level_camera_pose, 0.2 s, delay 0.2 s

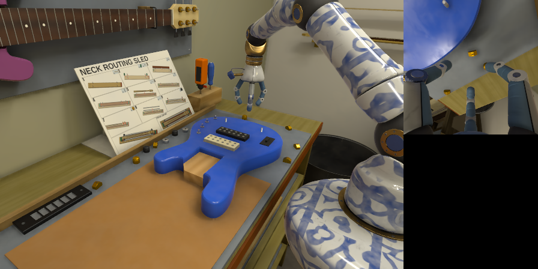R 192 357 976, 0 100 0, 14 0 99, 68, tips 0 -48 147, 34 20 147, -33 19 147. Base. Camera 459, 1 45 89, 100 -3 0
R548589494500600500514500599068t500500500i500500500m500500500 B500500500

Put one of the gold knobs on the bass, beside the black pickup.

R547598506501600500537500593041t500520500i489494500m511494500
